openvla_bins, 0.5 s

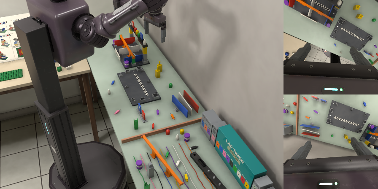R 66 -300 1559, 3 77 64, -66 -47 59, 110. L -111 -451 1803, 3 77 64, 66 47 -59, 110. Base. Camera 1963, -3 -77 -64

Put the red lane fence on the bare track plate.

161 137 108 133 136 121 255 128 128 128 128 128 128 255 128 128 128
